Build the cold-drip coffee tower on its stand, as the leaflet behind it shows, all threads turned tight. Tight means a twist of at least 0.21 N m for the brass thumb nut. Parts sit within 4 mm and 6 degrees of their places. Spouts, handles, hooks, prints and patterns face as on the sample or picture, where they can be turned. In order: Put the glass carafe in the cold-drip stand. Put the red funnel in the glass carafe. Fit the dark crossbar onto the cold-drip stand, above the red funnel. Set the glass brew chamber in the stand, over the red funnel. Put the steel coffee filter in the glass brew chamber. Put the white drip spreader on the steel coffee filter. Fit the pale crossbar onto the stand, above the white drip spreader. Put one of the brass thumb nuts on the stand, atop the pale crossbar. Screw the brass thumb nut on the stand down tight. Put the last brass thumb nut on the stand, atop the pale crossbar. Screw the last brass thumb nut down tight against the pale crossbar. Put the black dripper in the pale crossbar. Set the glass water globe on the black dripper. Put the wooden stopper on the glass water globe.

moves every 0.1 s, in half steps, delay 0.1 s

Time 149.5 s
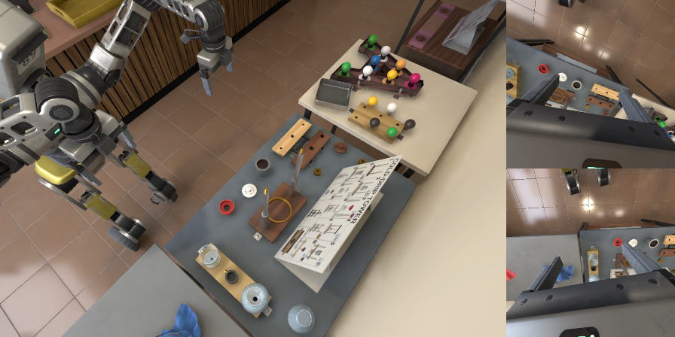C561 R413645336500600500550500587110e348604307 L470660420500600500550500587110e419615469

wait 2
R501500506504502499500
R504502513509504497500
R505502521515508496500
R506502529521510495500
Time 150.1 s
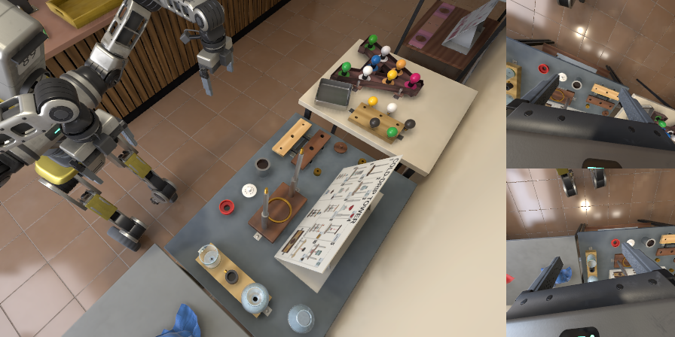C561 R414645338502600504552495586110e348604307 L470660420500600500550500587110e419615469

R508500540528514492500
R509496548533518493500e490504484
R509488556539522494500
R509480560545526495500
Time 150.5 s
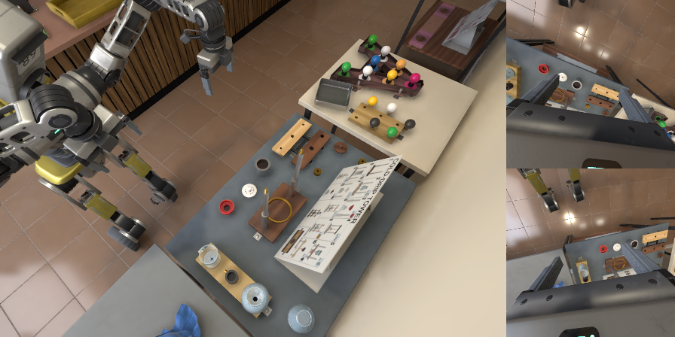C561 R415645347508596525560475576110e347606303 L470660420500600500550500587110e419615469

R508470564553530498500
R508460566561536501500
R508446566566540506500e481514469
R507430560571542513500e478516470
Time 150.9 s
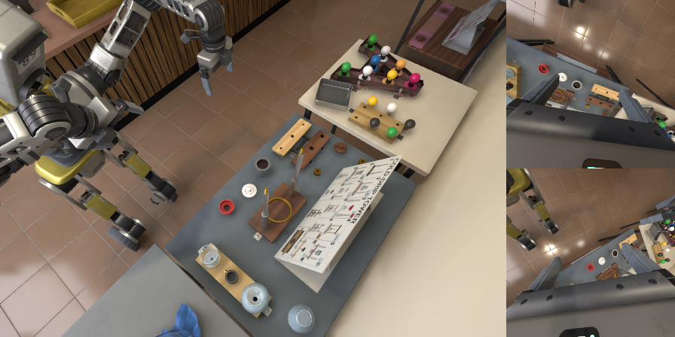C561 R417637361518579558575451544110e345609297 L470660420500600500550500587110e419615469

R508418550578542520500e479520466
R510408536583544527500
R511398520586546534500
R512392500591544541500
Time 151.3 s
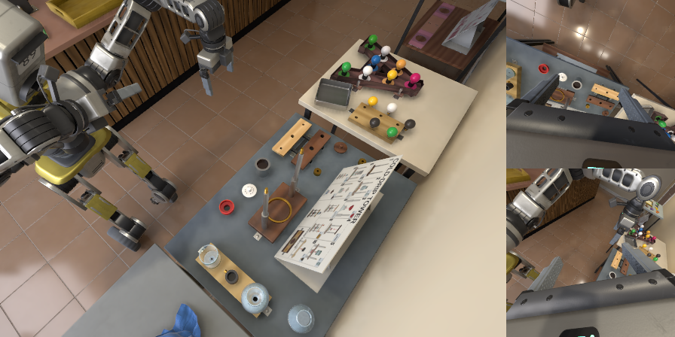C561 R419619370532541585589456488110e340612290 L470660419500600500550500587110e419615469

R516394478596542548500
R521402457599540554500
R524412437600538558500
R527428419601536563500
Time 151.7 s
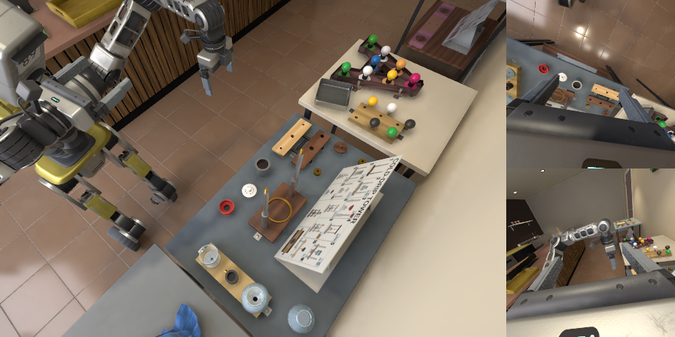C561 R423595362556490582581524447110e333620281 L470660420500600500550500587110e419615469

R531448404601532565500
R535470394603532565500
R538494389603532563500
R534516388599532562500e484524483
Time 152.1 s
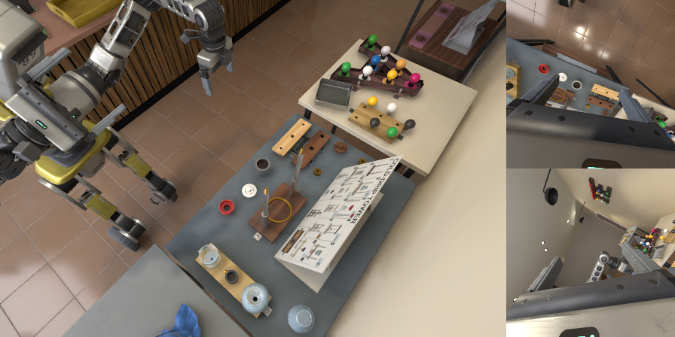C561 R430588341582473550543588477110e328626276 L470660420500600500550500587110e419615469

R532534388598532560500e485514490
R525546395596534556500e489512492
R520562402593536553500e497512493
R510572410590538549500e499508496
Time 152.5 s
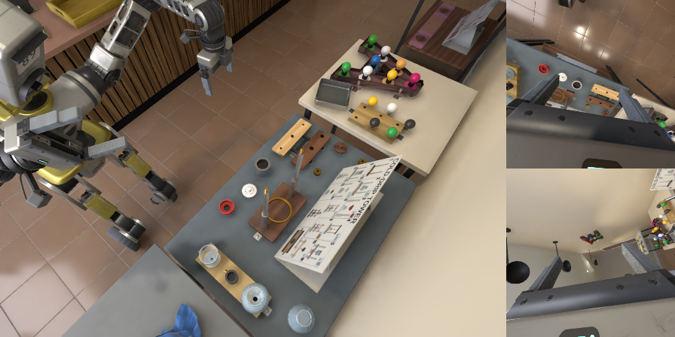C561 R436598318599490513504592539110e325629274 L470660420500600500550500587110e419615469

R498578421584540546500e500506498
R489584431578540545500e502506498
R479584440572542542500e504504499
R469582451565542539500e504502499
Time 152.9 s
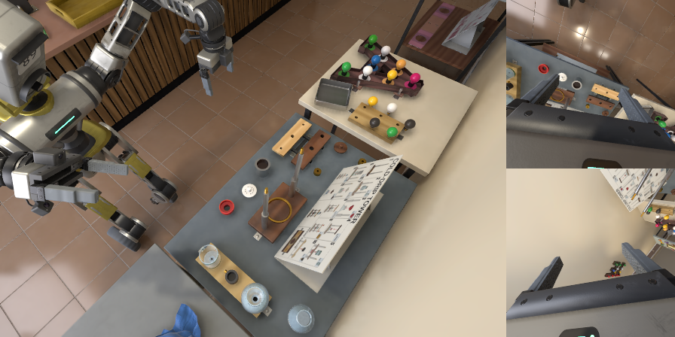C561 R434615303596524487498554584110e326631273 L470660420500600500550500587110e419615469

R462578462559542538500e504502499
R454574468553542535500e504502501
R451566476546540532500e504502501
R450558482538538530500e504502501
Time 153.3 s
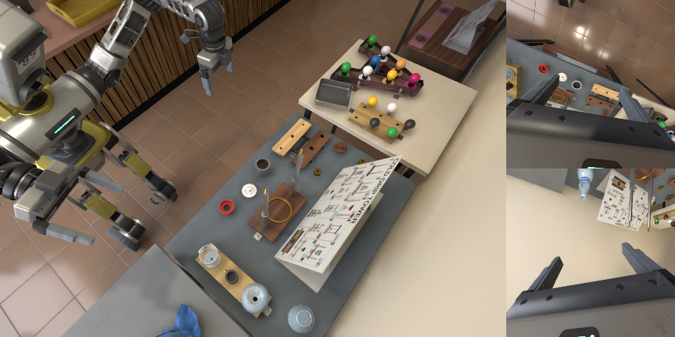C561 R424631296580554475517519597110e326632273 L470660420500600500550500587110e419615469

R452550486534534528500e506502501
R453544491528532525500e504504499
R455536493523528522500
R460530496517524519500
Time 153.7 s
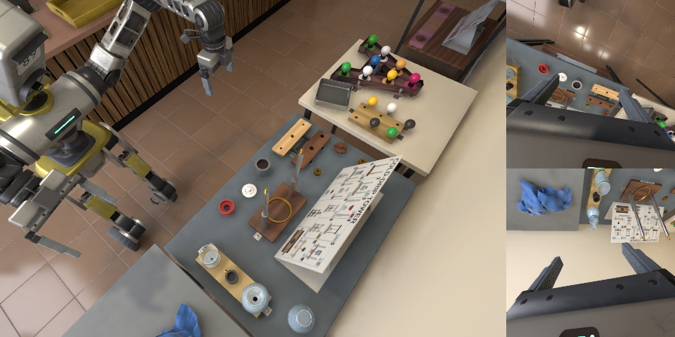C561 R414641294562573472538503593110e326632273 L470659419500600500550500587110e419615469

R466522497514520516500
R474516498510516514500
R480510497507512509500
R488506498503506507500e506504499
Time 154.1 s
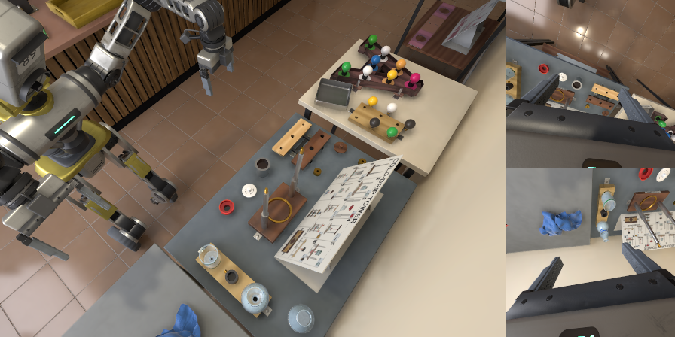C561 R408644293551581471549500587110e326632273 L470660420500600500550500587110e419615469

hold
R500502500
R500500500500502500500
hold
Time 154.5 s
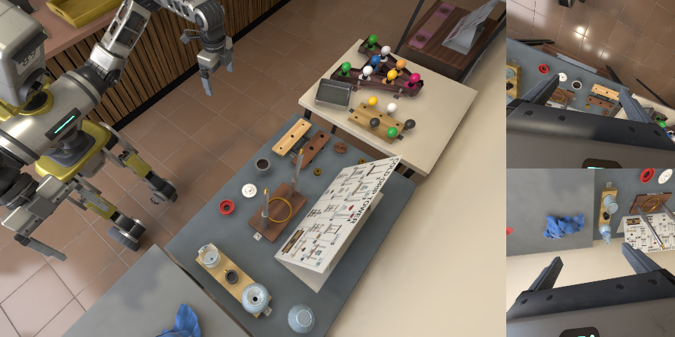C561 R408645293550582471550500587110e327632273 L470660420500600500550500587110e419615469

R500500500500500500500
L502500502
L502502514500496498500
L503506533503492496500
L504510551503488496500
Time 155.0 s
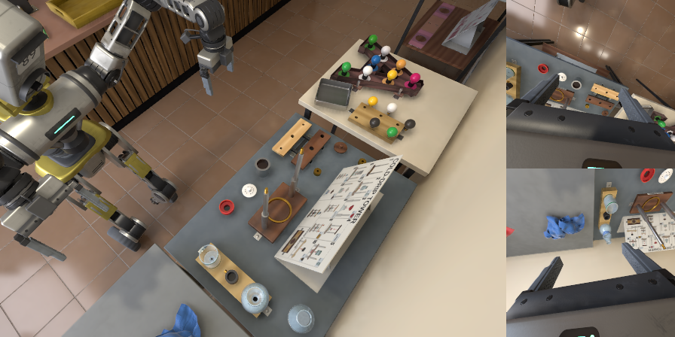C561 R408645293550582471550500587110e327632273 L471660422501600500548499588110e418616471

L506518568505484497500
L504526580505480495500
L500536587505478495500e473532558
L496548590503478494500e470540562
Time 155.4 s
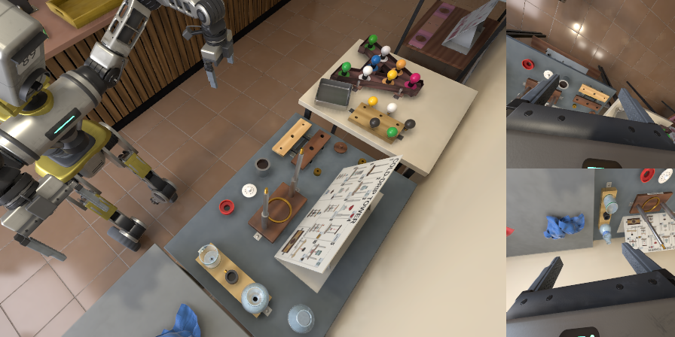C561 R408645293550582471550500587110e327632273 L472663434504600503539496592110e415620479

L491560584503478496500
L487574571503482496500
L484584552500486498500
L483590528498490498500
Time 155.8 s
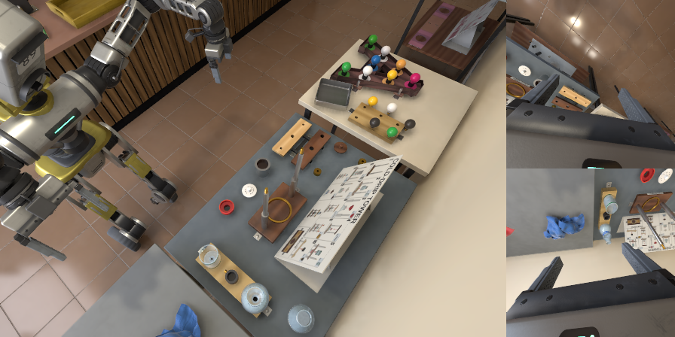C561 R408645293550582471550500587110e327632273 L469678453507600506523493597110e409636495

L484592501499494496500
L484590473497502493500e505590517
R500500500 L486582445493508491500e517592505
L488568421492512489500e526596492
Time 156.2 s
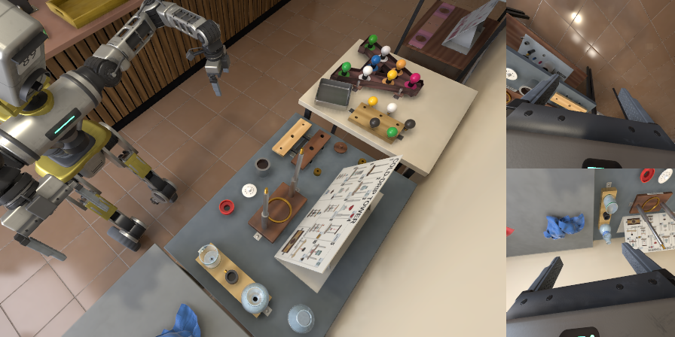C561 R408645293550582471550500587110e327633273 L466698451510599503521495598110e410656499

L489552405490516486500e532586479
L486538395490518484500e535572469
L485520388491520482500e541560460
L483508390489522480500e540550454
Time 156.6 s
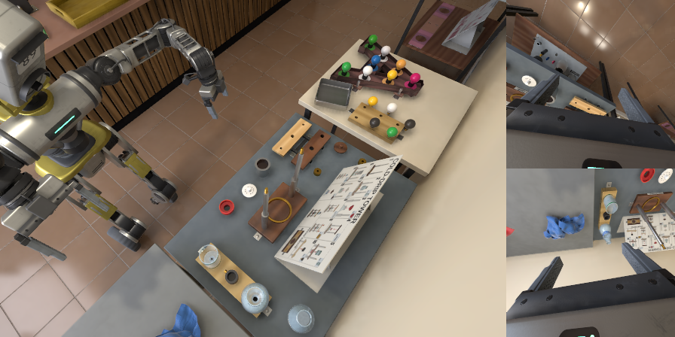C561 R408645293550582471550500587110e327632273 L464707434519598496530498595110e415670495

L484498398489520480500e535540457
L482492412489518482500e528528462
L481488426490516484500e526518464
L485488443492514489500e519516471
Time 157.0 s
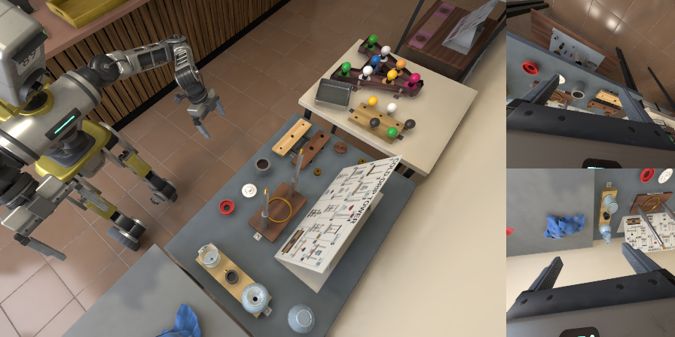C561 R408645293550582471550500587110e327632273 L460707410533593484545500589110e424679484

L490490460495510493500e515508480
L493494479497504495500
hold
L500500500500500500500
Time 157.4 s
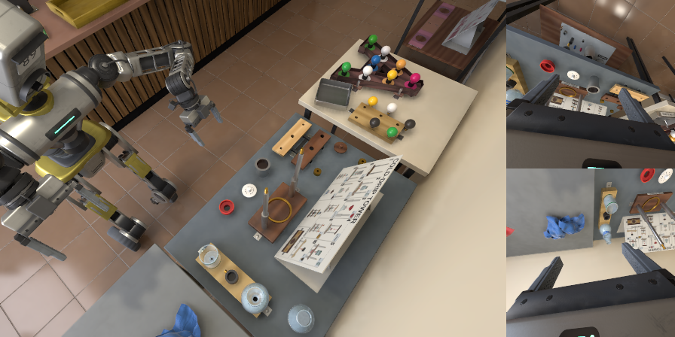C561 R408645293550582471550500587110e327633273 L458705403537591479550500587110e427681481

hold
hold
B500500501
B501500506
B502500515
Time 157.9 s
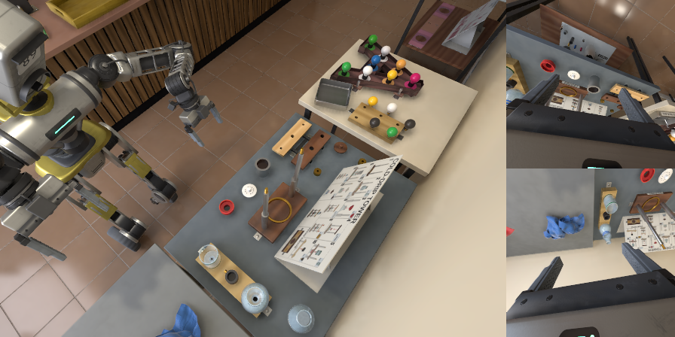C561 R408645293550582471550500587110e327632273 L458705403537591479550500587110e427681481

B503500526
R502500502 L500500502 B503500536
R502500502 L500500502 B504500545
L500500502 B506500553
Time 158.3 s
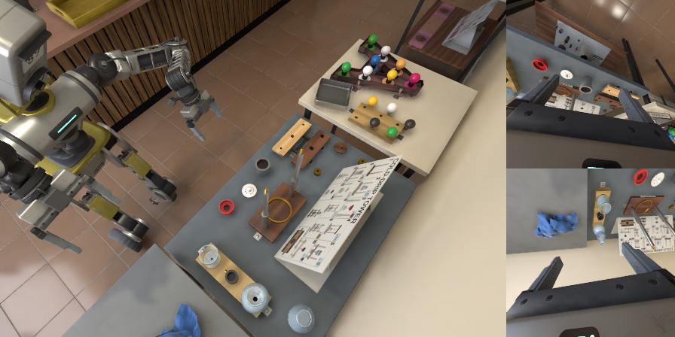C561 R415645298552582475544500590110e337632272 L458705411538591482543500590110e421681487

B507501561
R502500500 B507501567
L500500502 B507501572
L500500502 B508500577
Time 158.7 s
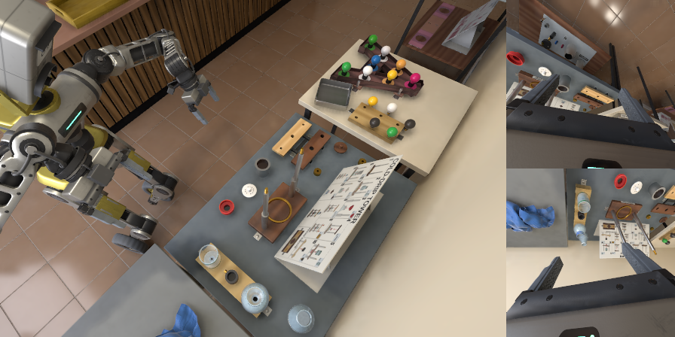C561 R434645314555582484527500596110e361632274 L455705432541591489527500596110e406680501

B509500580
B509500582
B509501582
R500500502 B508501581
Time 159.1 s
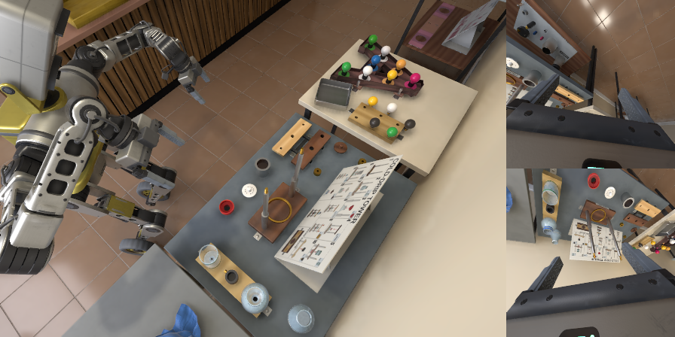C561 R453645338557582497504500600110e391632283 L446705459542591498504500600110e382680514

B508501579
B508501577
B508500573
B507500567
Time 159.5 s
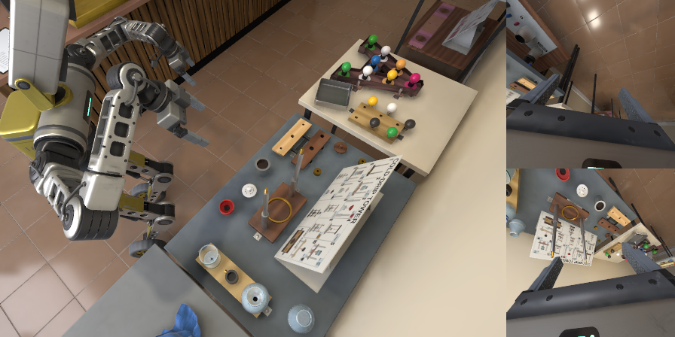C561 R466645368556582511480500598110e419632299 L431705483541591508480500598110e356680521

B506500559
R500500498 B505501552
R500500498 B505500544
B504500535
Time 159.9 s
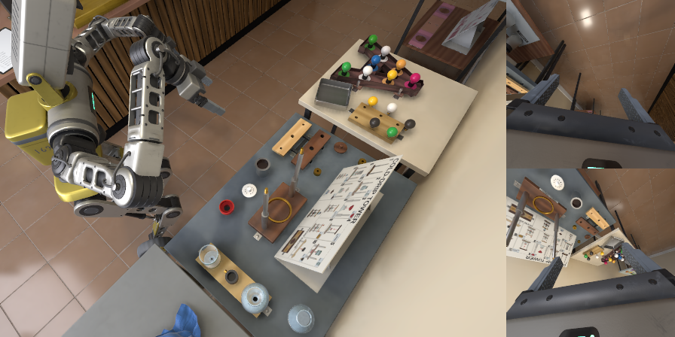C561 R471645391553582521463500593110e438632315 L416705498539591516463500593110e335680522

L502500498 B503500526
R498500498 B501500516
R498500498 L502500498 B501500506
B507500500
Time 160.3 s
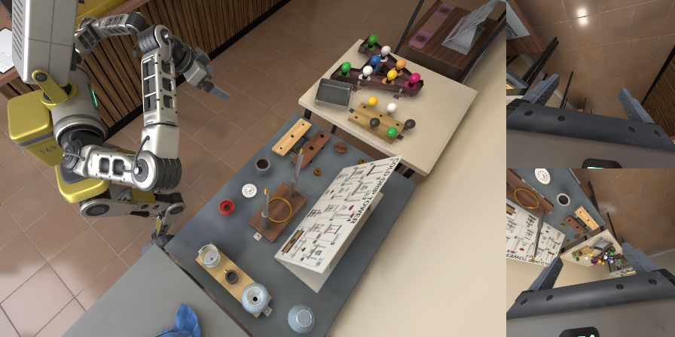C561 R472645402551582525455500589110e445632324 L409706504538591519455500589110e326680521

B519500499
B532500500
B543500501
B552500501
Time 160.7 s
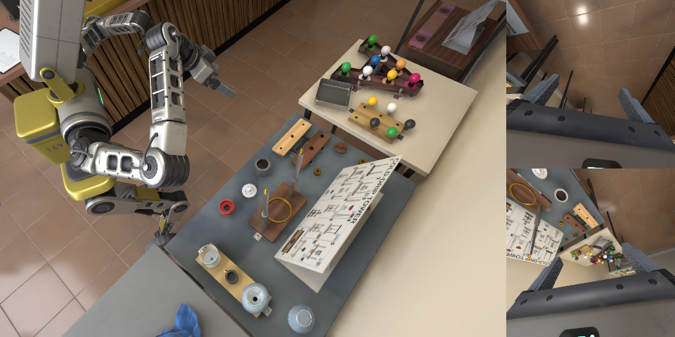C561 R480645406552582526455500589110e456633329 L417705508538591519455500589110e337681527

B560500501
B564500500
B566500500
B565500501
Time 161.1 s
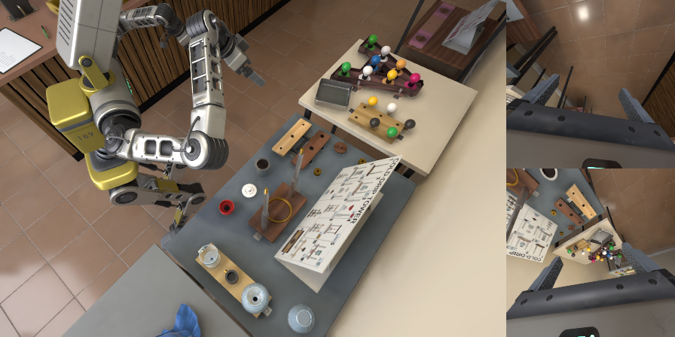C561 R504645418551582525455500589110e479633341 L440705520538591519455500589110e361681539

B562500501
B556500500
B548500500
R498498498 B538500500
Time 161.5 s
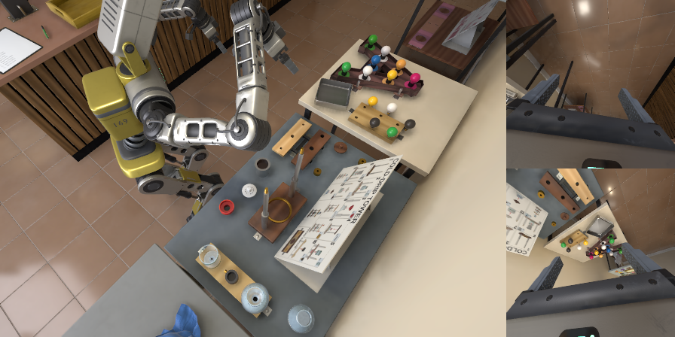C561 R527645430551582526455500589110e501633352 L463706532537591519455500589110e382681550

B527500501
B515500500
B504500498
B500500492
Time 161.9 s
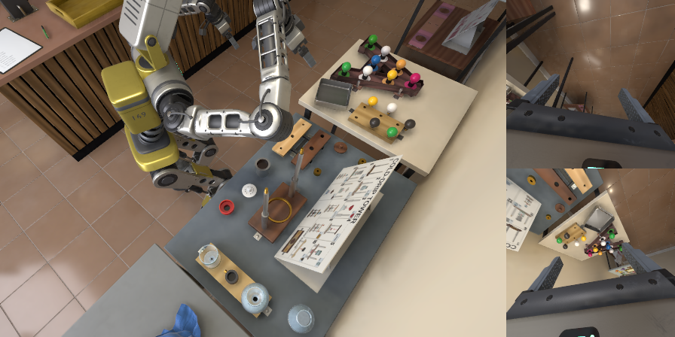C561 R536645434551582526455500589110e508633356 L472706536537591519455500589110e389681553

B500500483
B503500473
B504500464
R500500498 B505500455
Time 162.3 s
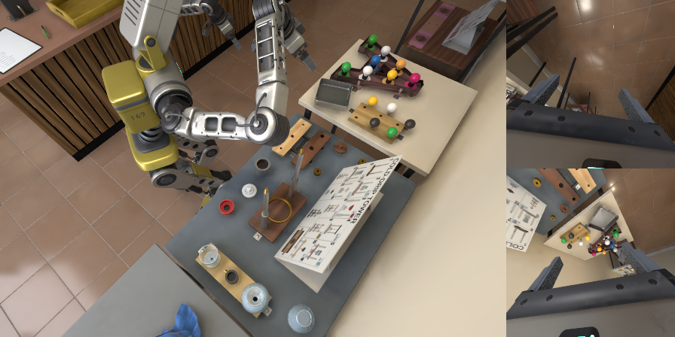C561 R536645427553582523460500592110e503633349 L478705532539591517460500592110e399681555

L502500498 B505500448
B506500441
B507500435
R500500498 B507500429
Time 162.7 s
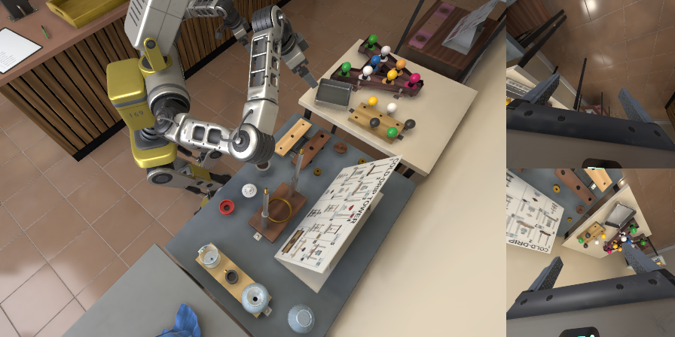C561 R537645407556582514476500597110e491633334 L497705521541591510475500597110e424681555

B507499424
B508499421
B508499419
B508500417
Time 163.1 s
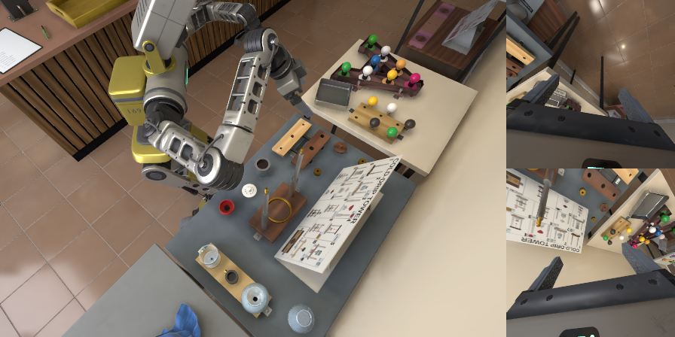C561 R533645383557582503495500600110e476633322 L516705502542591502495500600110e448681551

B508500417
B508499418
B508499420
B507499422
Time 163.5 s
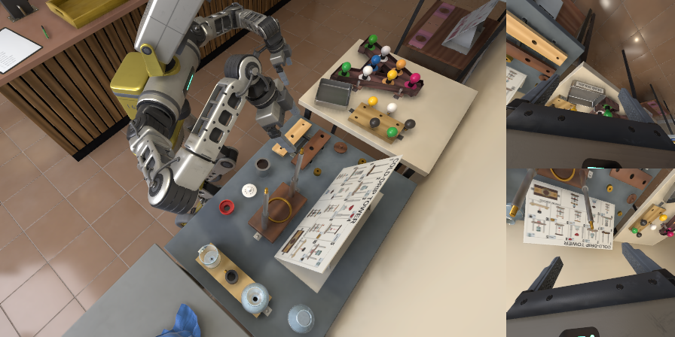C561 R520645352556582487523500597110e446633308 L537706471541591491522500597110e488681535

B507500426
B506500432
B506500438
B506499444
